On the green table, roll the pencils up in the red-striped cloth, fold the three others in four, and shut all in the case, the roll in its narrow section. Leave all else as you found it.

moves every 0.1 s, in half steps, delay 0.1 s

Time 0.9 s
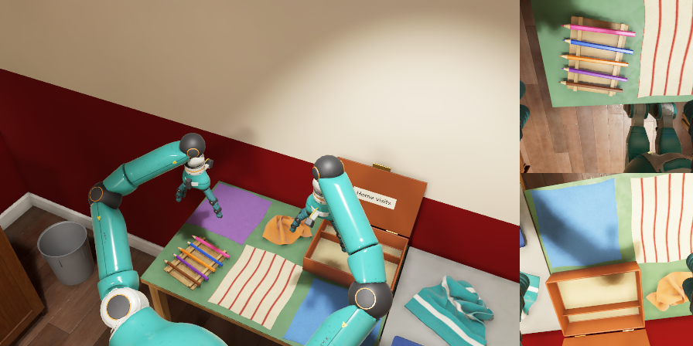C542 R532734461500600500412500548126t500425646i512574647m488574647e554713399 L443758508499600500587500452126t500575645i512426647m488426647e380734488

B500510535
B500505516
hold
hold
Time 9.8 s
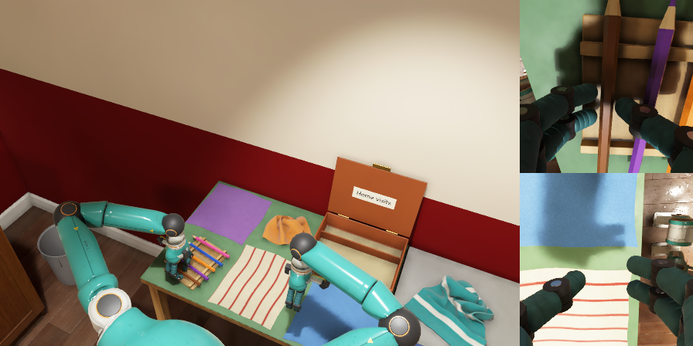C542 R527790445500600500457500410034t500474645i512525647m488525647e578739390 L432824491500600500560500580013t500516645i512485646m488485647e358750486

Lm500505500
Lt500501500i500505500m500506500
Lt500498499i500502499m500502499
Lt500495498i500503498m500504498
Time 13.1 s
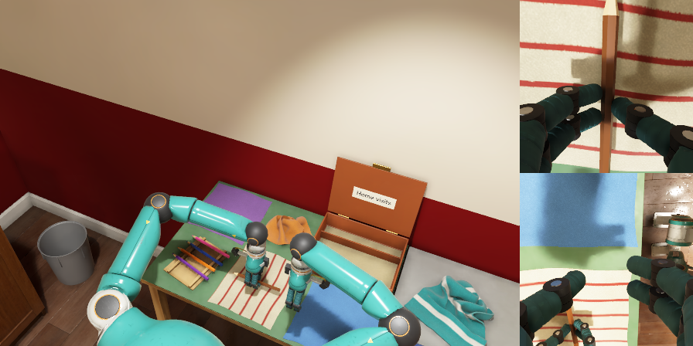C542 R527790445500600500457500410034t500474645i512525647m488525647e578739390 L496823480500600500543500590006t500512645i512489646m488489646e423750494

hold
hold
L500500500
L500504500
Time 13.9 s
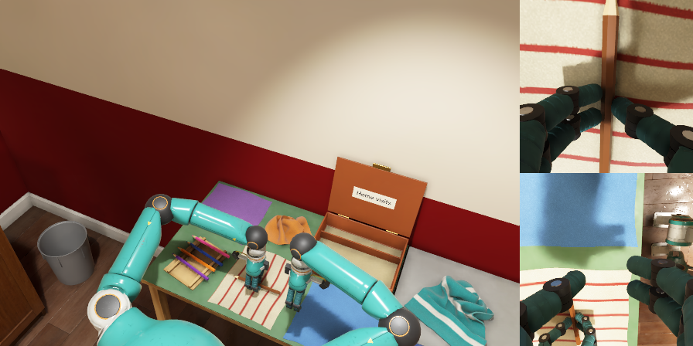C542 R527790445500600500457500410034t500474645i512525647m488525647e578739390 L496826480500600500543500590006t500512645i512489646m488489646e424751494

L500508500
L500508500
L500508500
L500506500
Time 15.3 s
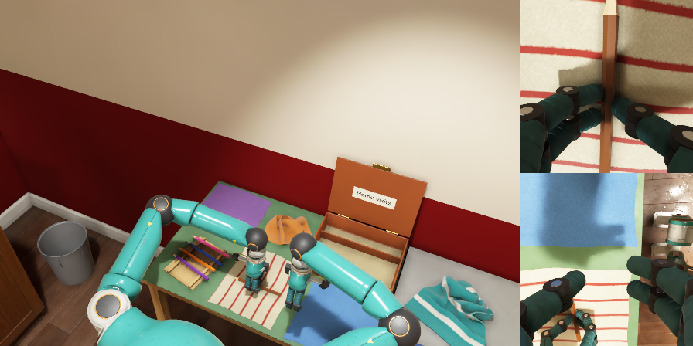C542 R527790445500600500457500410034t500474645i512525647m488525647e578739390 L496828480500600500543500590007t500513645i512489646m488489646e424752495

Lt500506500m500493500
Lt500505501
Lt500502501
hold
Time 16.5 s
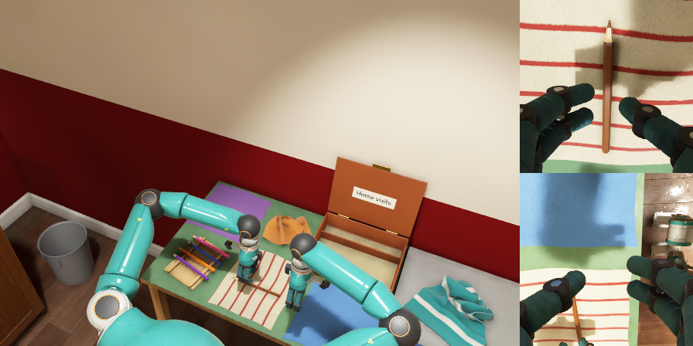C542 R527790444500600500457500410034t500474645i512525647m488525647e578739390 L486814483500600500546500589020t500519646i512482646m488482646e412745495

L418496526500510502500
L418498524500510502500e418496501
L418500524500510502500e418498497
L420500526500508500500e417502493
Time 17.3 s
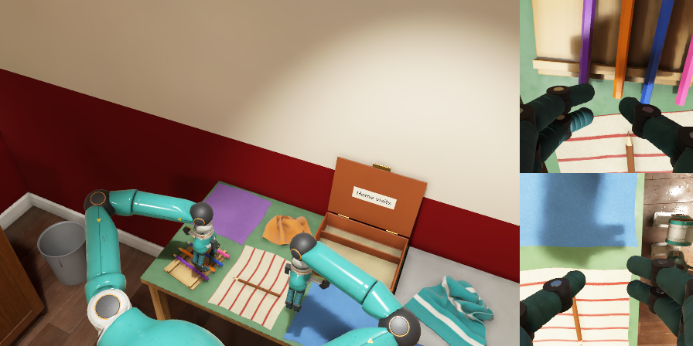C542 R527790444500600500457500410034t500474645i512525647m488525647e578739390 L450813494500600500559500581020t500519646i512482646m488482646e375746492

L427514524502510500500e434512476
L449534517e454516485
L473550508500502502500e484514496
L491548504e497514503
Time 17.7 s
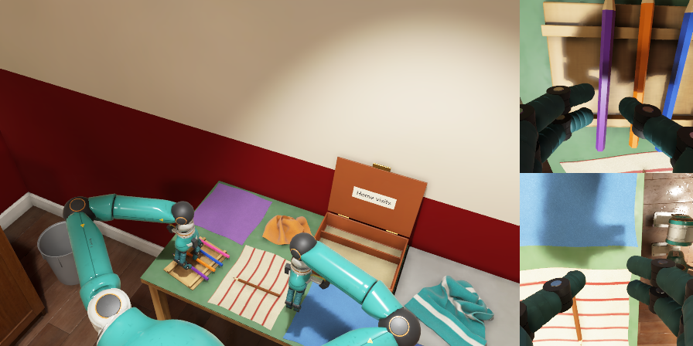C542 R527790444500600500457501410034t500474645i512525647m488525647e578739390 L439820497500600500562500578020t500519646i512482646m488482646e365749489

L498534501
L500518500
hold
hold
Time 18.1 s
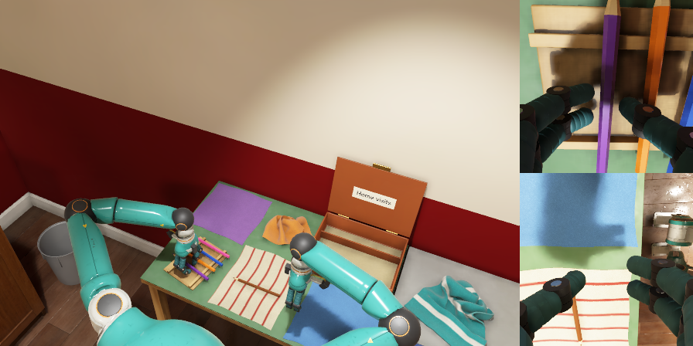C542 R527790445500600500457500410034t500474645i512525647m488525647e578739390 L438824497500600500563500578020t500519646i512482646m488482646e365751490

hold
Lt500494500i500504501m500504501
hold
Lt500494500i500504500m500505500
Lt500494500i500506500m500506500
Lt500494500i500506500m500506500
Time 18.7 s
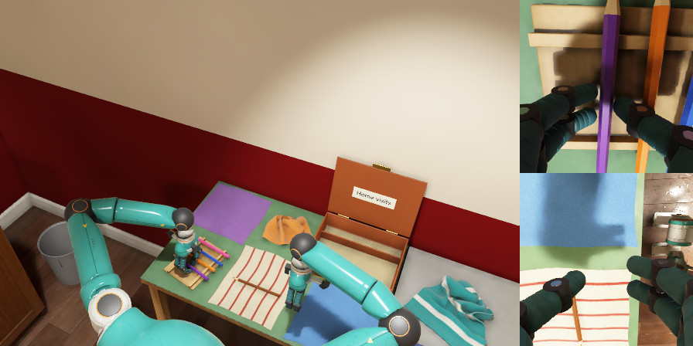C542 R527790445500600500457500410034t500474645i512525647m488525647e578739390 L438824497500600500563500578010t500513646i512486647m488486647e365751490

Lt500499500i500503500m500501500
Lt500496498i500503498m500503498
Lt500493496i500505497m500506497
Lt500490495i500506497m500508497
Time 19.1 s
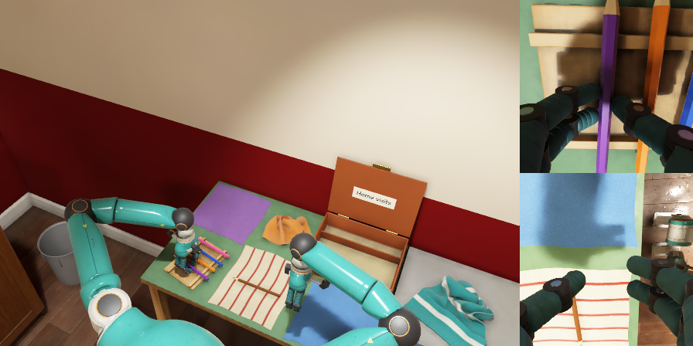C542 R527790445500600500457500410034t500474645i512525647m488525647e578739390 L438824497500600500563500578008t500513646i512487647m488487647e365751490

Lm500507497
Li500507497
Lt500491496m500507497
hold
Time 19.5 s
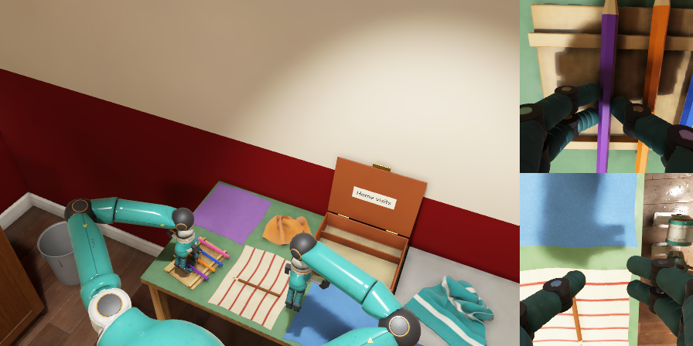C542 R527790445500600500457500410034t500474645i512525647m488525647e578739390 L438824497500600500563500578006t500512645i512488646m488488646e365751490

hold
L500484500
L502468499
L514454495500498500500
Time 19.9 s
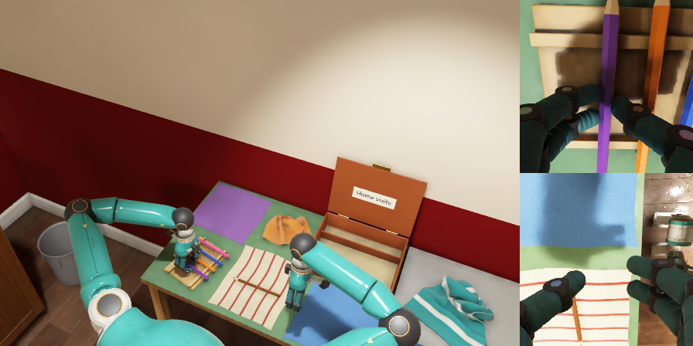C542 R527790445500600500457500410034t500474645i512525647m488525647e578739390 L439822497500600500563500578006t500512645i512488646m488488646e365750489

L527452490
L547466482500494500500
L563484478500492500500e559486520
L570496475500492500500e567486520
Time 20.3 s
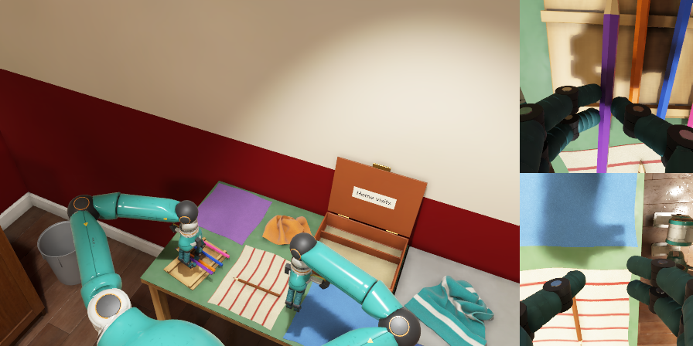C542 R527790444500600500457500410034t500474645i512525647m488525647e578739390 L446814494500600500560500580006t500512645i512488646m488488646e373747492

L570498473500492500500
L568498473500490500500
L570498475500490498500
L570500475499492498500
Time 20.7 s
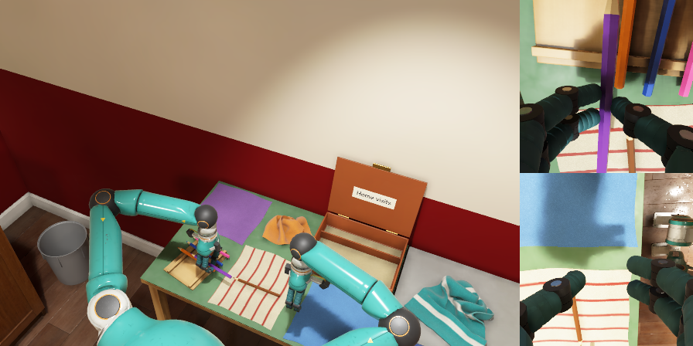C542 R527790445500600500457500410034t500474645i512525647m488525647e578739390 L461813489499600500554500584006t500512645i512488646m488488646e389745495

L570498475499492498500
L570498473500492500500
L570498473500492500500e575490495
L570498475500492500500
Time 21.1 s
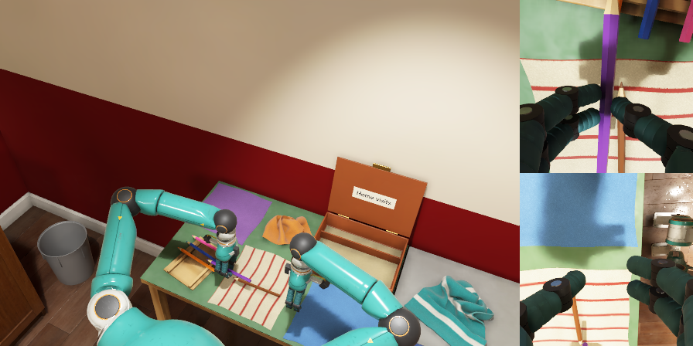C542 R527790445500600500457500410034t500474645i512525647m488525647e578739390 L476813483499600500549500587006t500512645i512488646m488488646e405744496

L568498475500492498500
L565510476500492498500
L558524479500492500500
L536540486
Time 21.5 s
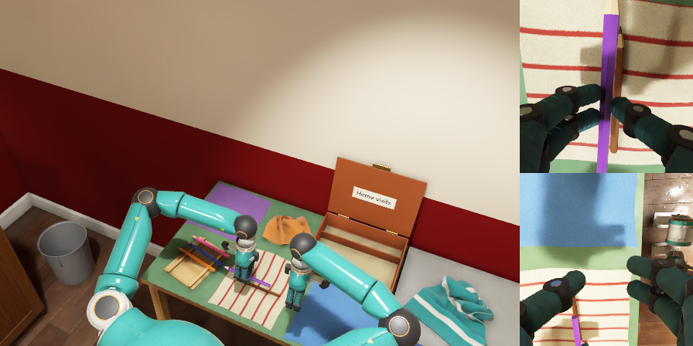C542 R527790445500600500457500410034t500474645i512525647m488525647e578739390 L491814478500600500544500590006t500512645i512488646m488488646e420746494

L515550495
L504544501
L500532500500500498500
hold
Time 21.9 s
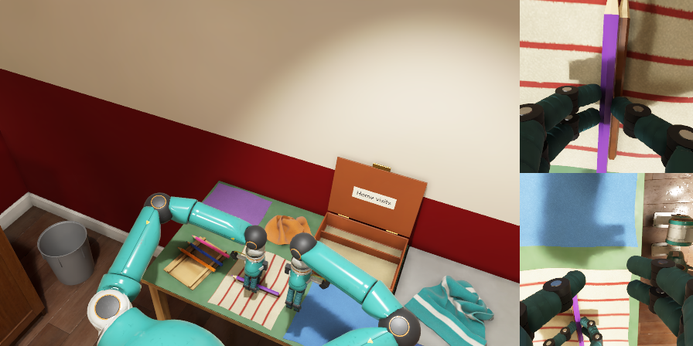C542 R527790445500600500457500410034t500474645i512525647m488525647e578739390 L495824477499600500542500591006t500512645i512488646m488488646e423750494

L500504500t500490496i500505499
L500500500
hold
hold
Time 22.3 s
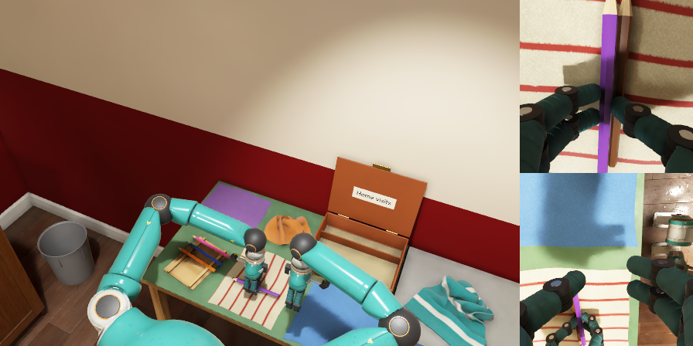C542 R527790445500600500457500410034t500474645i512525647m488525647e578739390 L495825477500600500542500591006t500511645i512488647m488488646e423751494

Lt500493497i500505498m500504499
Lt500498499i500502499m500501499
Lt500501500i500499500m500499500
Lt500502500i500498500m500498500
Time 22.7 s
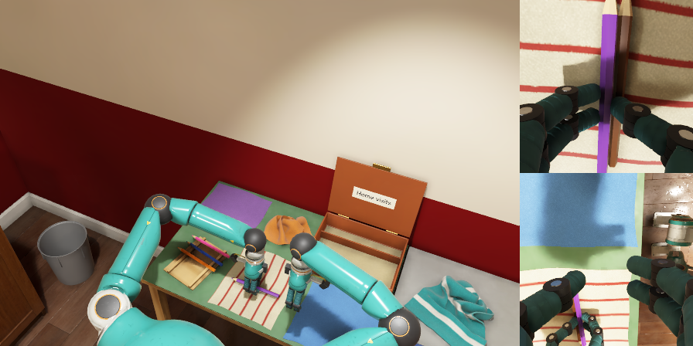C542 R527790444500600500457500410034t500474645i512525647m488525647e578739390 L494825477500600500542500591007t500512646i512488647m488487646e423751494

Lt500503500i500496500m500497500
Lt500504500i500495500m500496500
Lt500507500i500496500
Lt500505500
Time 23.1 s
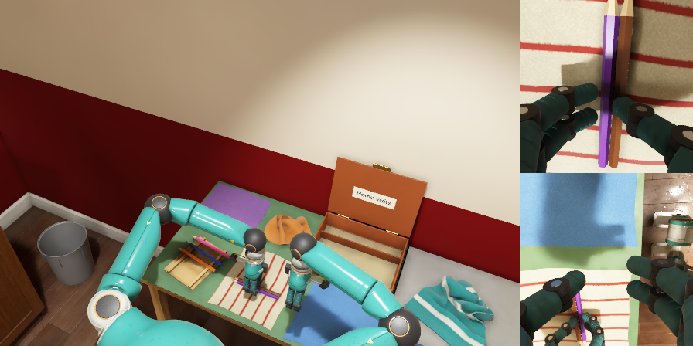C542 R527790445500600500457500410034t500474645i512525647m488525647e578739390 L494825477500600500542500591014t500515646i512483647m488484646e423751494

hold
Lm500499500
hold
hold
L500482500
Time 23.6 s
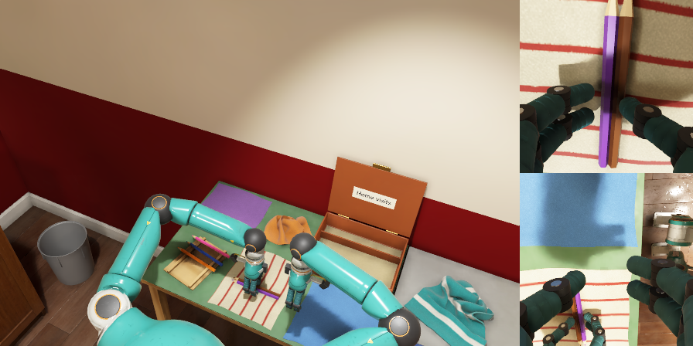C542 R527790445500600500457500410034t500474645i512525647m488525647e578739390 L494825477500600500542500591020t500520646i512482647m488482646e423751494

L498464501
L486450509
L469450517500502500500
L448466527500506500500e445478506
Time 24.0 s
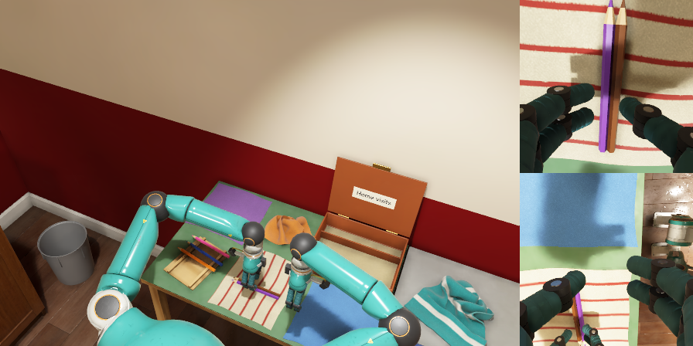C542 R527790444500600500457500410034t500474645i512525647m488525647e578739390 L491816479500600500543500590020t500520646i512482647m488482646e418746494

L434484534500508500500e432488509
L429496539500508502500e426498509
L429500541500508502500e424502507
L427500540500508500500
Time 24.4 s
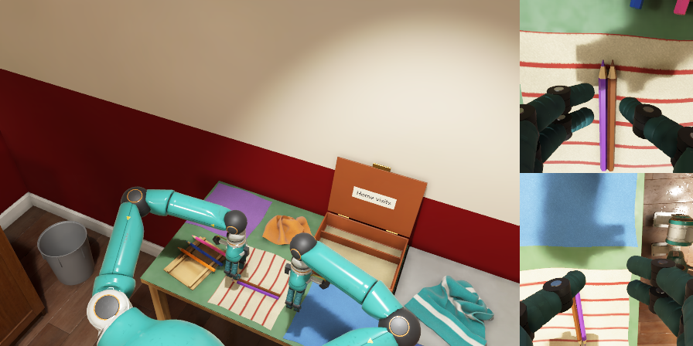C542 R527790445500600500457500410034t500474645i512525647m488525647e578739390 L476814487500600500548500588020t500520646i512482647m488482646e402745496

L427498540500506500500
L427498540500506502500
L429498541500508502500
L429498539502508500500
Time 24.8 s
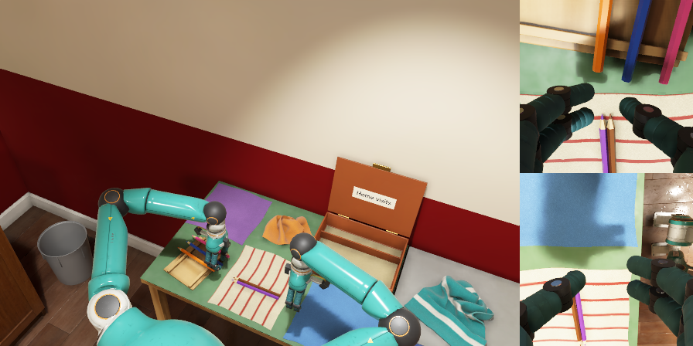C542 R527790445500600500457500410034t500474645i512525647m488525647e578739390 L461813495500600500553500585020t500520646i512482647m488482646e386746495

L429500539502508500500
L429506539500508500500e437502481
L434514536500506502500
L455534524500504502500
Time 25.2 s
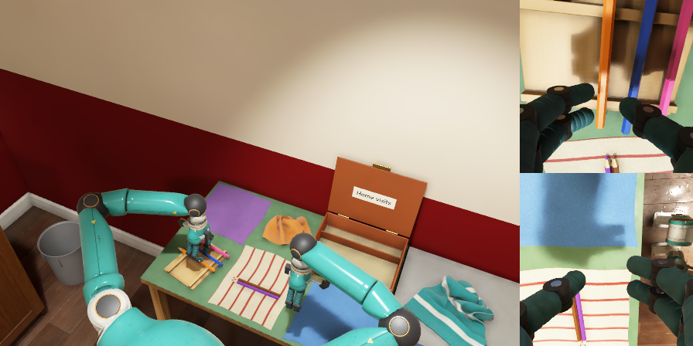C542 R527790444500600500457500410034t500474645i512525647m488525647e578739390 L445814504500600500558500582020t500520646i512482647m488482646e372747491

L478550513
L493548504
L498534501
L500516500
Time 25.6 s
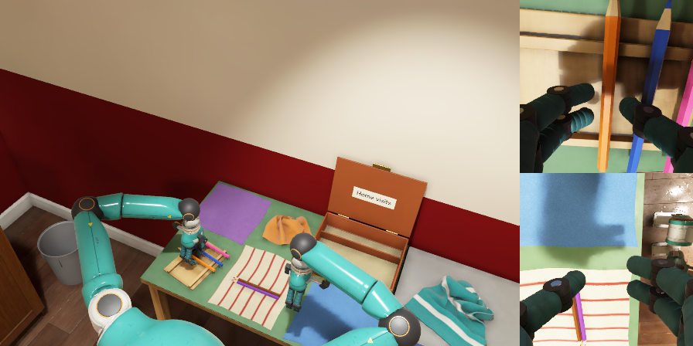C542 R527790445500600500457500410034t500474645i512525647m488525647e578739390 L442824505500600500558500581020t500520646i512482647m488482646e370751492

hold
L502500500
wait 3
Lt500495500i500505500m500504500
hold
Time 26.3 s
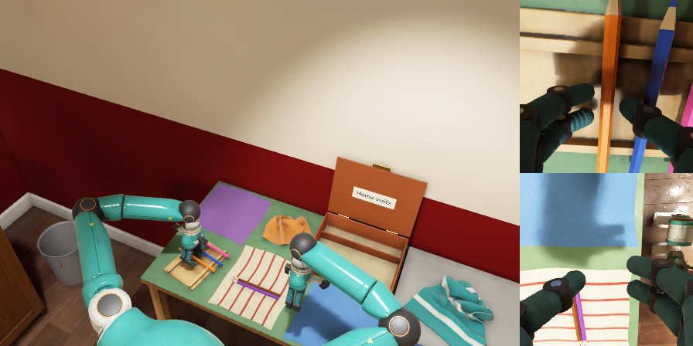C542 R527790445500600500457500410034t500474645i512525647m488525647e578739390 L443824505500600500558500581019t500519646i512483647m488483646e370752492

Lt500495500i500505500m500504500
Lt500495500i500505500m500505500
Lt500495500i500505500
Lt500497500i500505500m500505500
